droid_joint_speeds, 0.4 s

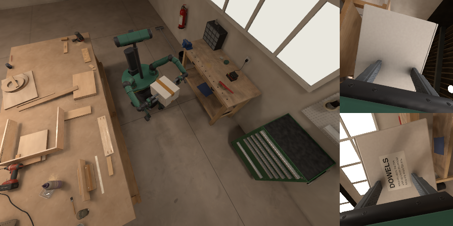R joints 39 44 27 78 66 95 -27, 558 -133 219, 5 100 -1, 0 -1 -100, 80. L joints 55 54 57 80 48 81 -19, 556 126 221, 6 -100 1, 1 1 100, 80. Torso joints 533. Base. Camera 1257 -654 1493, -31 34 -89, 69 72 4

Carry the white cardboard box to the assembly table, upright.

[0.00, 0.00, 0.00, -0.01, 0.00, 0.00, 0.00, 0.27, 0.00, 0.00, 0.00, -0.01, 0.00, 0.00, 0.00, 0.27, 0.000, -0.150, 0.000, 0.000]
